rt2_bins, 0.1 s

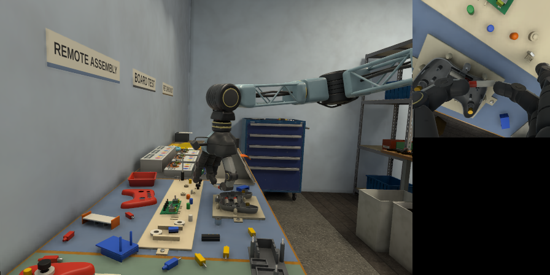R 518 -444 855, 1 -4 -100, 22 -97 4, 37, tips 0 -31 158, 30 99 175, 0 29 160, -30 95 176. Camera 775 347 1103, -26 -96 -11, -97 26 3

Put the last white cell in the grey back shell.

0 122 136 128 129 128 101 218 128 128 128 128 128 128 128 128 128 128 128 128
